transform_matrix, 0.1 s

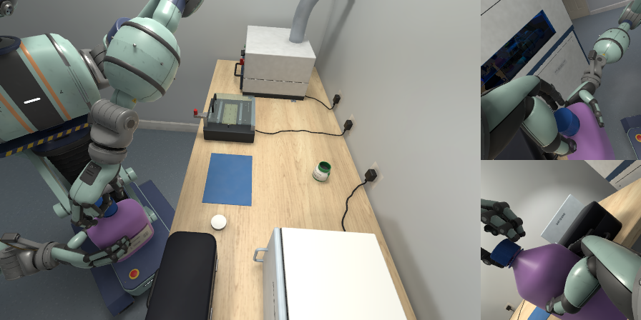R 417 -5 127, -12 99 -1, 99 12 0, 70, tips 14 7 124, 21 91 126, 4 92 125, -13 92 122. L 420 13 234, -1 1 -100, -32 95 1, 62, tips 15 -8 124, 24 -85 125, 6 -85 125, -10 -40 66. Camera 804 54 697, -47 48 -74, 67 74 5
right matrix: 0.003 0.992 -0.123 0.417 0.014 0.123 0.992 -0.005 1.000 -0.004 -0.014 0.127; gripper: 0.070; thumb: 0.014 0.007 0.124; index: 0.021 0.091 0.126; middle: 0.004 0.092 0.125; ring: -0.013 0.092 0.122
left matrix: -0.946 -0.323 -0.010 0.420 -0.323 0.946 0.007 0.013 0.008 0.010 -1.000 0.234; gripper: 0.062; thumb: 0.015 -0.008 0.124; index: 0.024 -0.085 0.125; middle: 0.006 -0.085 0.125; ring: -0.010 -0.040 0.066

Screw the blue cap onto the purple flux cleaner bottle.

right matrix: 0.003 0.992 -0.123 0.417 0.012 0.123 0.992 -0.005 1.000 -0.004 -0.012 0.128; gripper: 0.055; thumb: 0.020 0.054 0.112; index: 0.021 0.065 0.124; middle: 0.005 0.077 0.124; ring: -0.011 0.083 0.121
left matrix: -0.911 -0.412 -0.012 0.421 -0.412 0.911 0.004 0.012 0.009 0.008 -1.000 0.234; gripper: 0.063; index: 0.024 -0.085 0.126; middle: 0.007 -0.086 0.125
